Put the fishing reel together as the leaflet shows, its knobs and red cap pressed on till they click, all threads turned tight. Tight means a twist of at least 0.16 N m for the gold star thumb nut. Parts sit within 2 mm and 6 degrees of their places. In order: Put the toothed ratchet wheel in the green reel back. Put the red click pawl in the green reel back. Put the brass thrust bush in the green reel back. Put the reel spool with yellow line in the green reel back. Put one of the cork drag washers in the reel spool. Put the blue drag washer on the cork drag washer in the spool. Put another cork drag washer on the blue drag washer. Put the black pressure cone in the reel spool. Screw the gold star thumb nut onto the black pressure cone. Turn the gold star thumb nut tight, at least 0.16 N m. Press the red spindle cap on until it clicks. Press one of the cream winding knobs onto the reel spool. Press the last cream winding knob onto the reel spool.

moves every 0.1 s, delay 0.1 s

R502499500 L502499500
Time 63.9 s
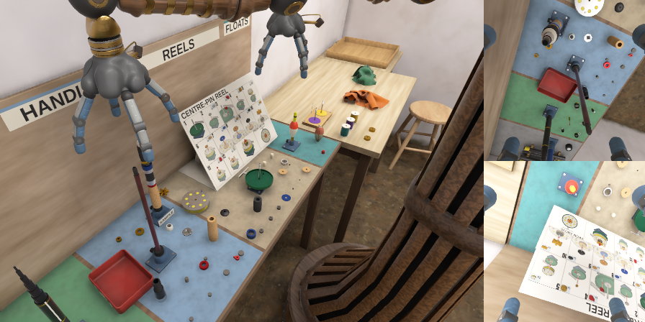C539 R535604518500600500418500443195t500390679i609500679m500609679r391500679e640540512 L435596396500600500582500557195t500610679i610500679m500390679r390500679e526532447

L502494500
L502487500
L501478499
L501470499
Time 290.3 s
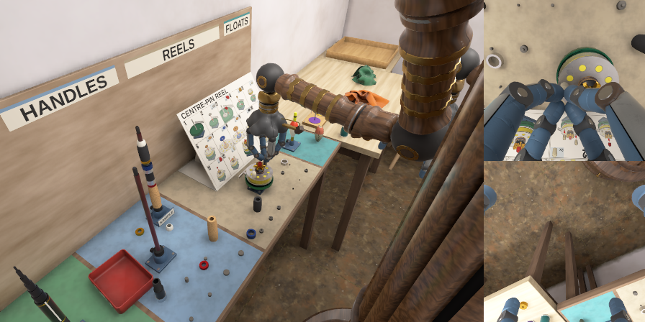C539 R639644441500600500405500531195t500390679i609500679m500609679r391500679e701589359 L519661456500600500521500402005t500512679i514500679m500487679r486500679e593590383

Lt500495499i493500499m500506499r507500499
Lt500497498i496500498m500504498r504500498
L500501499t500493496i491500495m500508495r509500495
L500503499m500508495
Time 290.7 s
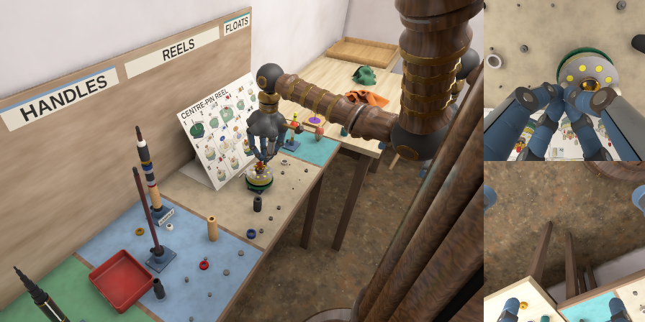C539 R639644441500600500405500531195t500390679i609500679m500609679r391500679e701589359 L519661456500600500521500402002t500510680i512500681m500489681r488500681e593590383

L500504499t500493497m500508496
L500504499
L500504499
L500504499r508500496
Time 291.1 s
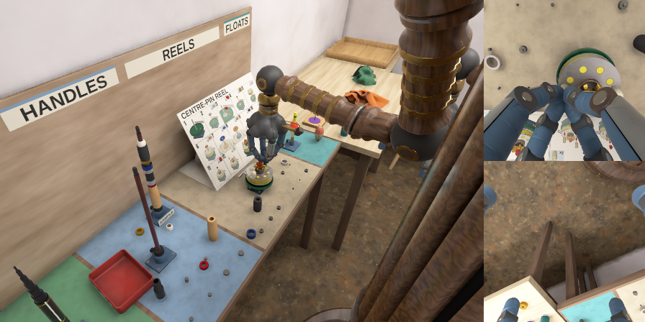C539 R639644441500600500405500531195t500390679i609500679m500609679r391500679e701589359 L519662456500600500521500402001t500510680i512499680m500489680r488500680e593590383

L500505499t500492496i488501494m500511494r512501494
L500506498
L500508499
L500510499i489501494
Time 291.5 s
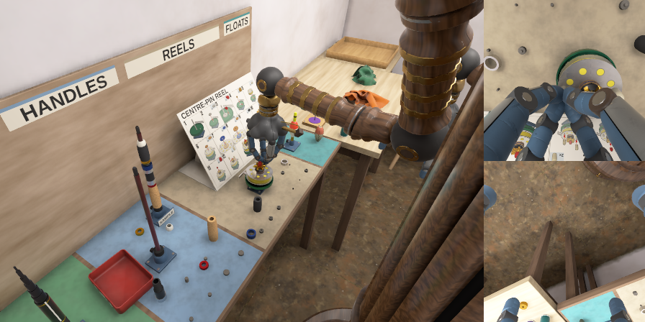C539 R639644441500600500405500531195t500390679i609500679m500609679r391500679e701589359 L519663456500600500521500402000t500508680i512499680m500489680r488499680e593590382

L499511499
L499500500
hold
hold
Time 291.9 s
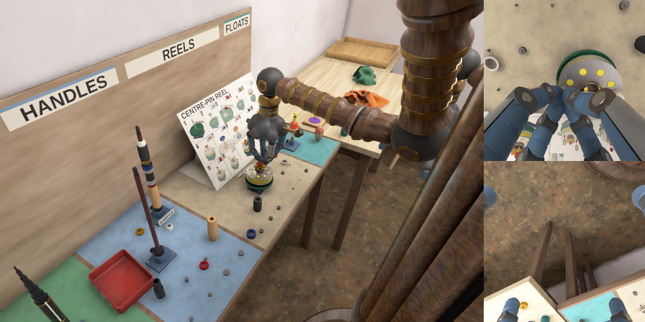C539 R639644440500600500405500531195t500390679i609500679m500609679r391500679e701589359 L519663456500600500521500402000t500509680i512499680m500489680r488499680e593590383

L500501498
hold
hold
hold
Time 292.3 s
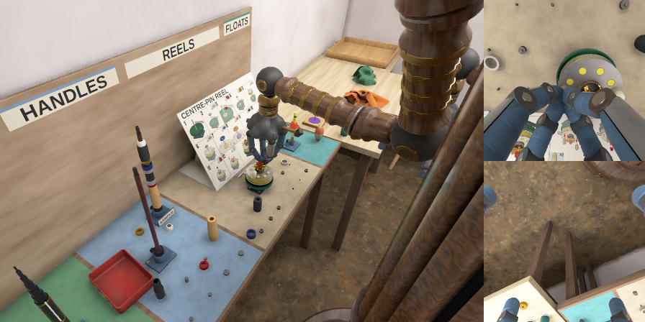C539 R639644441500600500405500531195t500390679i609500679m500609679r391500679e701589359 L519663456500600500521500402000t500509680i512499680m500489680r488499680e593590383

L500498499
L500494499
L500491499m500512494
L500491498t500491495i487501493m500513493r513501493
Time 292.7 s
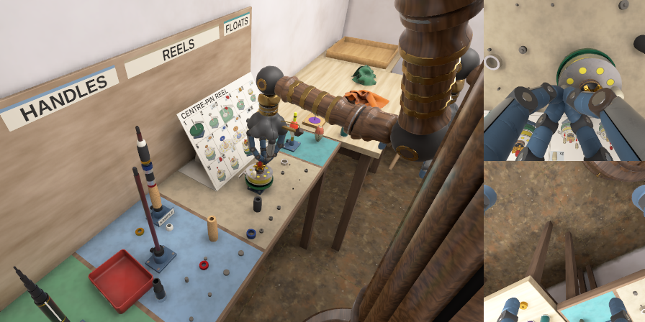C539 R639644441500600500405500531195t500390679i609500679m500609679r391500679e701589359 L519662456500600500521500402000t500509680i512499680m500489680r488499680e593590383

L500494498i486501492m500514492r514501492
Lt500490494i485501491m500515491r515501491
Lt500489494i484501491m500516491r516501491
Lt500488493i483501490m500517490r518500490
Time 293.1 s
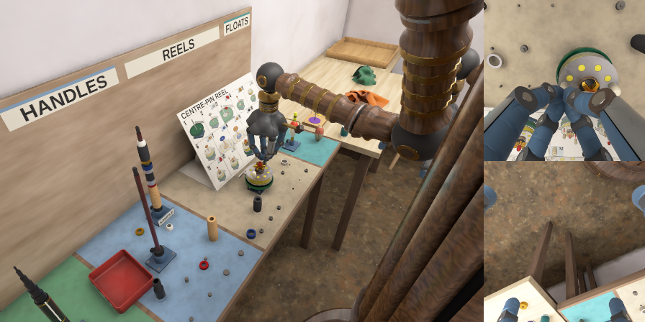C539 R639644441500600500405500531195t500390679i609500679m500609679r391500679e701589359 L519660456500600500521500402000t500509680i511499680m500490680r488499680e593590383

L500498499
L500493499t500499496i494500494m501506494r506500494
L501486498t500518499i514500498m501485498r486500498
L505478491t500530499i529500500m501469500r470500500
L510473482t500526501i528500501m501471501r472499501
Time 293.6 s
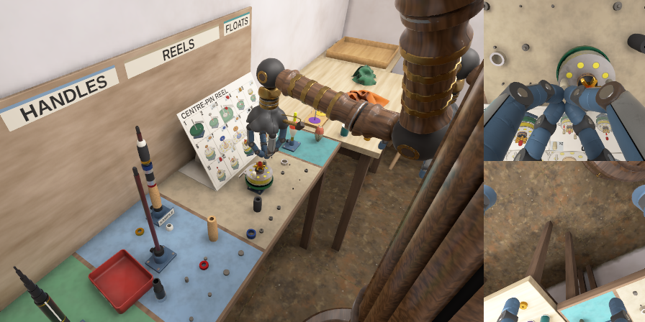C539 R639644441500600500405500531195t500390679i609500679m500609679r391500679e701589359 L519656455500600500521500402013t500518678i516500677m500485677r484500678e594590383

L517472472t500516500i519500501
L522472464r493500500
L524474459m500498500
L522477459i500501500m499500500
